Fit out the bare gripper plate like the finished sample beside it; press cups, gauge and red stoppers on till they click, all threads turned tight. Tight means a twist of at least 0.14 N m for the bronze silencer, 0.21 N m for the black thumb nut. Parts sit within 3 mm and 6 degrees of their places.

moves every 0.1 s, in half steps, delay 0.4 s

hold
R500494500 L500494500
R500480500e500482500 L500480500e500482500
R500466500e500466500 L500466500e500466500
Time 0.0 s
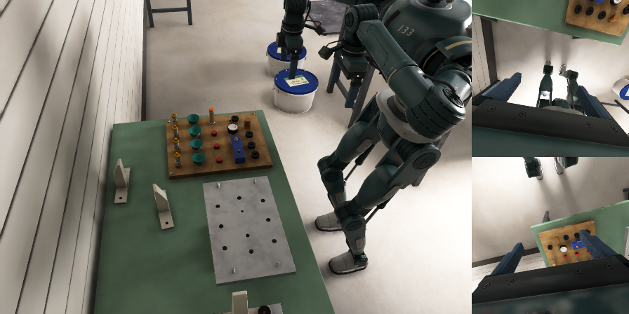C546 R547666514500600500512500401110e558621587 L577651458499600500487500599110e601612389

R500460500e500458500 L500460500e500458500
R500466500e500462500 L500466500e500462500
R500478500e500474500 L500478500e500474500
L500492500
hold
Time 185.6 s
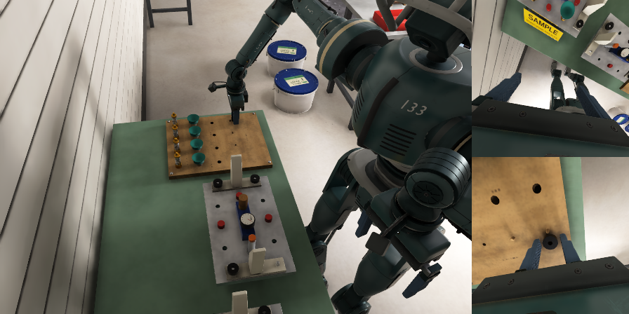C546 R504726520500600501484499599038e549613535 L565641323500600500459500591110e623611281

hold
hold
hold
R500500500500500500490
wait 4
R503482481
R506466460500498500500
R509462436501492499500
R514464416501486499500
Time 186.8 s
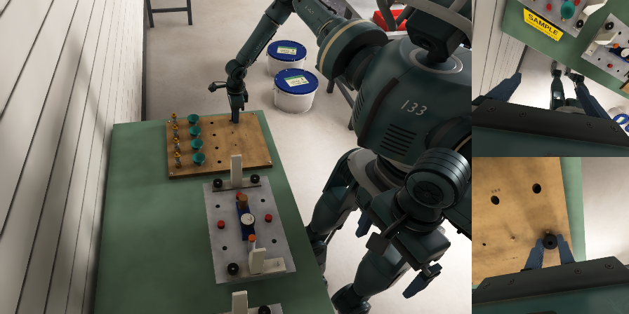C546 R504726520500600501484499599027e549613535 L565641323500600500459500591110e623611281

R516468404500486500500
R517470400497486500500
R517472400499484499500
R516472401500484500500
R516474401500486500500
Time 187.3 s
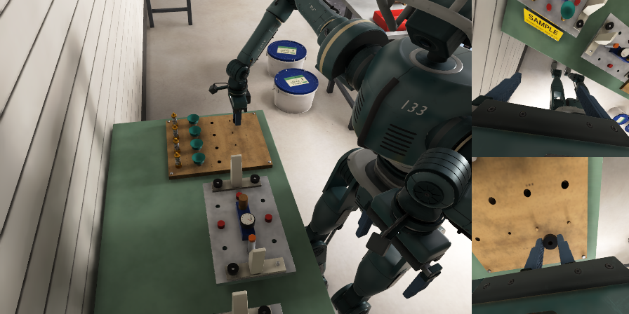C546 R506718506500600502478498598027e550610535 L565641323500600500459500591110e623611281

R516472401500486500500
R516472401499484499500
R517474400499484499500
R517476400500486500500e440568454
R517478400500486500500
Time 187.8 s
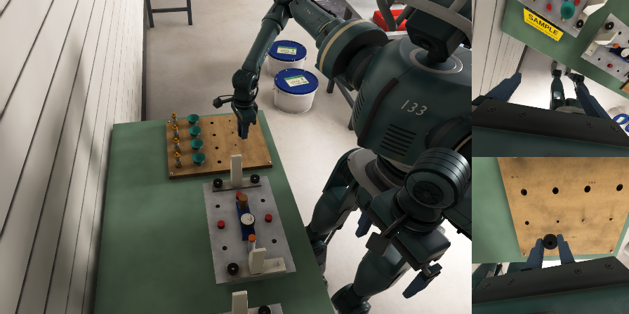C546 R510710478500600501465499594027e544618533 L565641323500600500459500591110e623611281

R516480399500486500500
R517482397499486499500
R516484399499484499500
R516486399500484500500
R517490397500486500500
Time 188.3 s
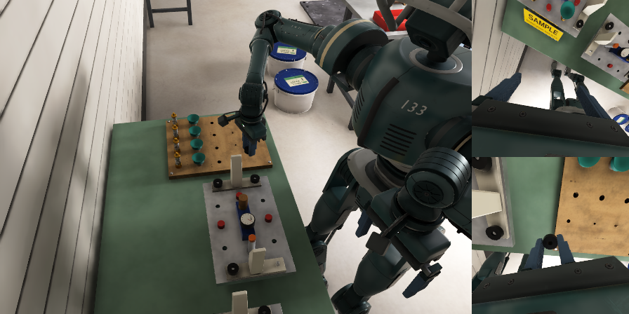C546 R515702447500600501450499587027e525640518 L565641323500600500459500591110e623611281

R517492397500486500500
R519494398500484500500
R519496398499484499500e474510388
R519496396499486499500e472486391
R517496397499486501500e482482395
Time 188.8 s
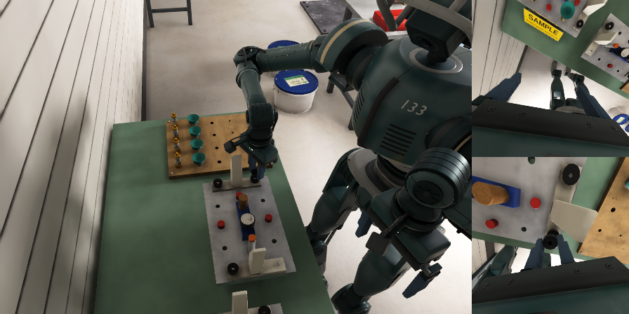C546 R519699421501600501440500580027e513652495 L565641323500600500459500591110e623611281

R516496399499486501500
R517496397499486499500
R517498397499484499500
R519500398497484500500
R515504406497486500500
